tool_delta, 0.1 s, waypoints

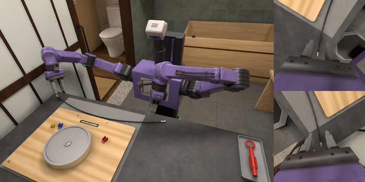R -502 586 768, 6 94 -34, -64 -23 -73, 40. L 30 586 563, -28 94 -21, 1 22 97, 40. Base. Camera 1462, -4 63 78, 100 7 0

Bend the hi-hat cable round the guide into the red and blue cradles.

R497501518500501501500 L496499518500500500500 B500500500
